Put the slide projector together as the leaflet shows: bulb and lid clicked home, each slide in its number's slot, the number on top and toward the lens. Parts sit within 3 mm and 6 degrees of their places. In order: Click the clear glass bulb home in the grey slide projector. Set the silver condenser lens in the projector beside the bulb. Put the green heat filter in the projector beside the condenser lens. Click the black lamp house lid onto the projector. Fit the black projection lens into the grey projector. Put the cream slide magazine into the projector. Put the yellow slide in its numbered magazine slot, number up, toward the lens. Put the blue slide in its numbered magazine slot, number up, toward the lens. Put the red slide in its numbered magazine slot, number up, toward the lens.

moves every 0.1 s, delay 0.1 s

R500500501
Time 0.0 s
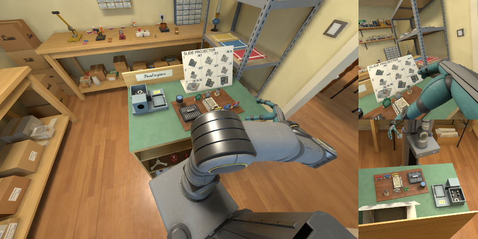C552 R574589331440546565563478574081t513490603i520589604m505590605e515546273

hold
Ri501500500
Rm501500500
Ri502500500m502500500
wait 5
B502502494
B508508480
B516516461
B523523445
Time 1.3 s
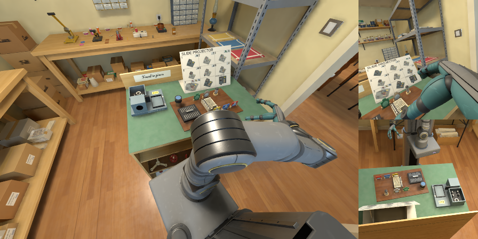C552 R574589331439546565563478574081t513490603i520589604m505590605e515546272

B527526436
B527526436
B524523443
B518518457
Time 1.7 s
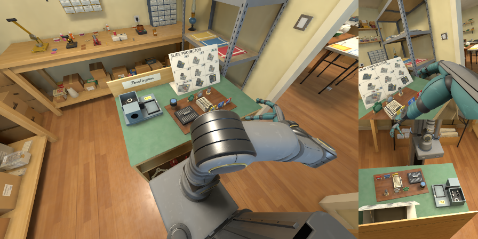C552 R574589331440546565563478574081t513490603i520589604m505590605e517546272

R501500501 B509510477
hold
hold
hold
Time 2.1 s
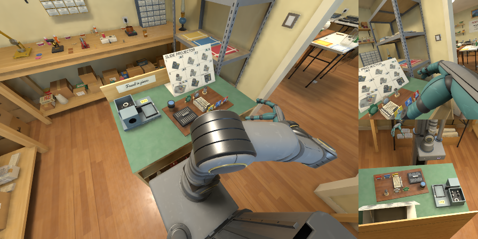C552 R574589331440546565563478574081t513490603i520589604m505590605e515546273

hold
hold
hold
R499498509499500500500t500501500i500496501m500498500
R497498518497501499500t500507501i500490501m500493500
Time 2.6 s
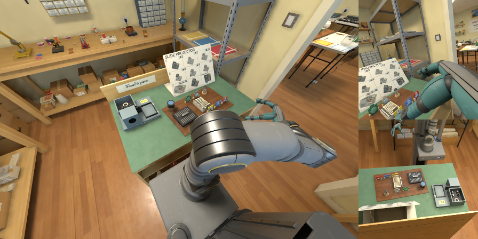C552 R574589331440546565563478574081t513490603i520589604m505590605e515546272

R494505536495501498500t500512501i500486501m500488500
R492514550494502497500t500515501i500488500m500488500
R490522561493502497500t500513500i500489500m500488500
R489526566492502497500t500510500i500496500m500489500
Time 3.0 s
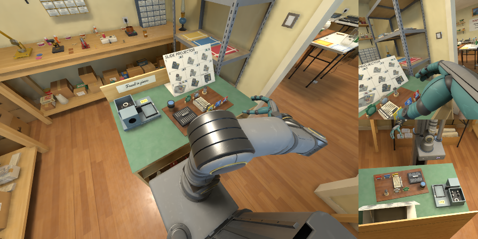C552 R573591340441550563563480575064t513501605i520575606m505579605e515546273

R489527567492502497500i500496500m500495500
R489527567492503497500t500501500i500500499
R489527567492503497500t500508500i500496500m500498500
R489527567492503497500t500501500i500498500
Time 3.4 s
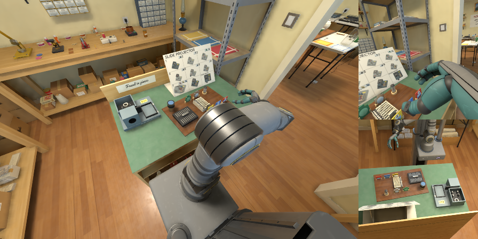C552 R569600362443557559564485575047t513510605i520569605m505570605e520546277

R489527568492503497500t500507499i500496500m500496499
R489527568492503496500t500498500i501500500m500499500
R489527568492503496500i500501500
R489527567492503496500i500501500
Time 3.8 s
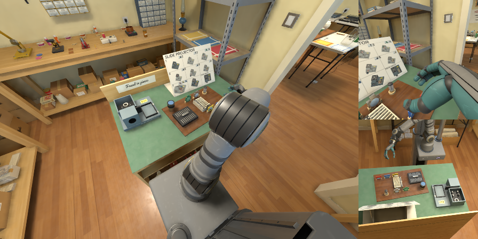C552 R566609384447565555566491575040t513515604i520566605m505567605e528547287

R489527567492503497500
R489527567492503497500
R489527567493503497500
R489527567493503497500
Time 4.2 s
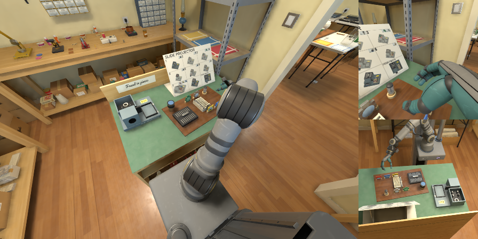C552 R563619406451572549567496574043t513512605i520567605m505568605e535553302

R489527561494502497500
R488526553494502497500
R487526539496502497500
R486524526
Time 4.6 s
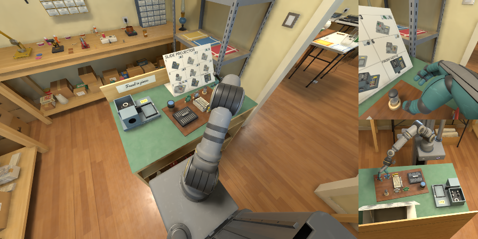C552 R559628427454577544568500573044t513511605i520567605m505568605e534565319

R490517514
R495509506
hold
hold
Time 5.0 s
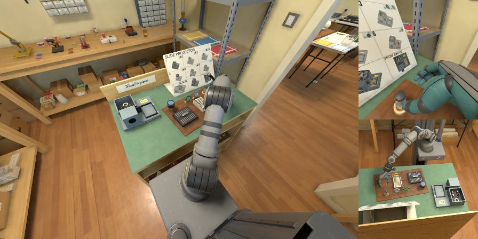C552 R556634433456579543570500572044t513511605i520567605m505568605e532571325

hold
R498507504
R495514507
R493518510500499500500
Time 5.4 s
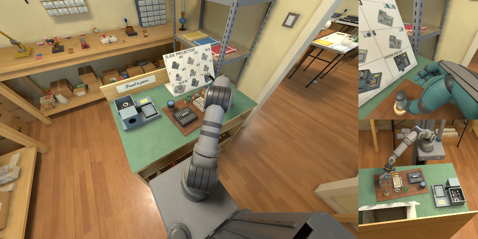C552 R555636434456579543570500572044t513511605i520567605m505568605e532571326

R492517509
R492514508
R493513507
R493513507
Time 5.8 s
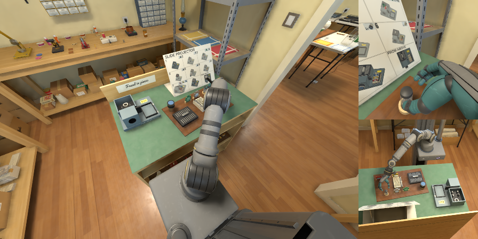C552 R553641437455579543569500572044t513511605i520567605m505568605e532575329

R493512507
R495508505
hold
hold
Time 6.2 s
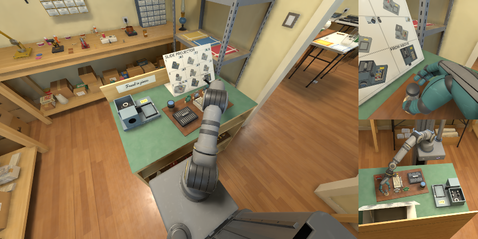C552 R551645439455579543569500572044t513511605i520567605m505568605e532578331

R500500500t500503500i500497500m500497500
Rt500505500i500495500m500495500
Rt500505500i500495500m500495500
Rt500505500i500495500m500495500
Rt500504500i500495500m500495500
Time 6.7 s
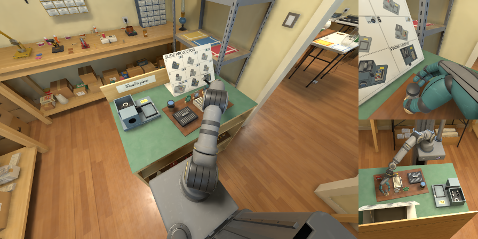C552 R551645439455579543569500572036t513515605i520563605m505564605e532578331

Rt500504500i500495500m500495500
Rt500504500i500495500m500495500
Rt500505500i500495500m500495500
Rt500505500i500495500m500495500
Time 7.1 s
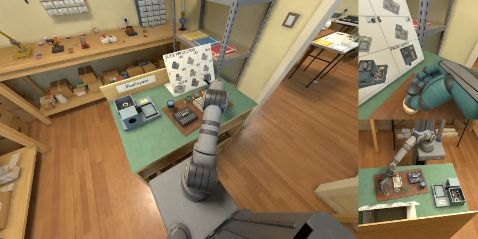C552 R551645439455579543569500572026t513520605i520557605m505558605e532578331

Rt500500499i500499500m500495500
Rt500504499i500498499m500499499
Rt501511497i499496498m500497498
Rt501517496i499493498m500495497
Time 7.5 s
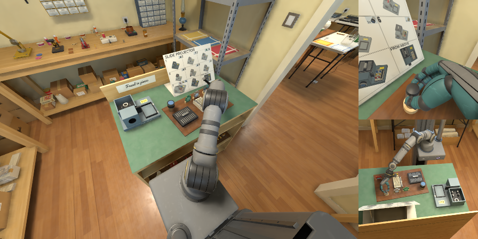C552 R551645439455579543569500572022t513520605i520555605m505554606e532578331

Rt501518495i499492498m500493497
R499498500t501516495
R499494500m500492497
R499487500
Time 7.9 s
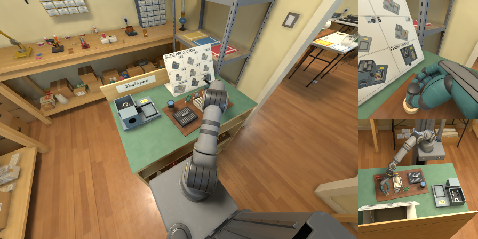C552 R551645439455579543569500572019t513523604i520555605m505555605e532578331

R500480500
R500476500
R500475500
R500477500
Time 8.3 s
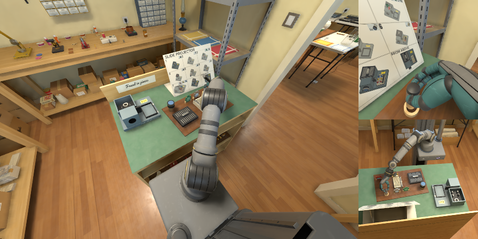C552 R551640439455579543569500572019t513523604i520555605m506555605e530576330

R500484500
hold
hold
hold
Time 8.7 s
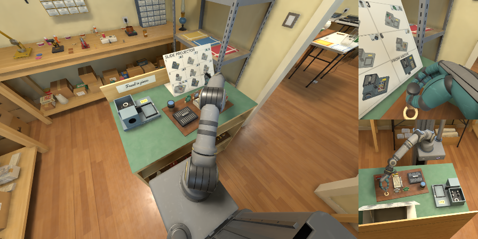C552 R551634439455579543569500572019t513523604i520555605m506555605e529574329

R496489499
R490477497
R477464494500498500500t502515496m499492497
R465459489499497499500
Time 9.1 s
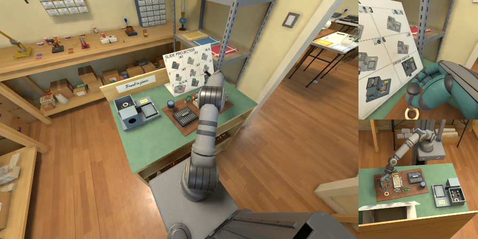C552 R549630439455579543569500572019t513523604i520555605m506555605e527573328

R453461486499497499500
R445467483499497499500
R439478482499497499500
R435488481499497499500
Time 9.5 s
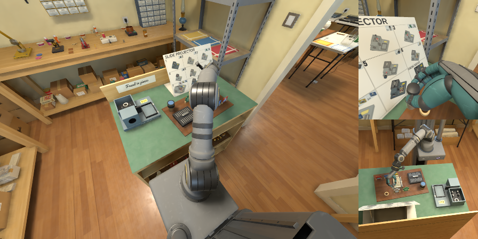C552 R533617434455579541566499575019t513523604i520555605m505554605e519564322

R433496481500497499500
R433499480500497500500
R434500480500496500500
R434500480499496500500
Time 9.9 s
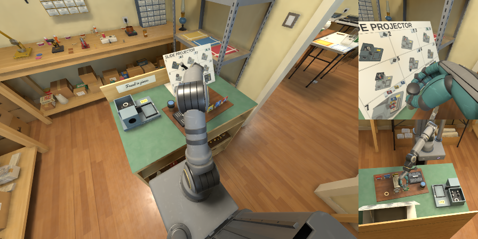C552 R511615427454580539564499577019t513523604i520555605m505554605e508558314

R434500481499497499500
R433500481499497499500
R433500481499497499500
R433500480500497499500
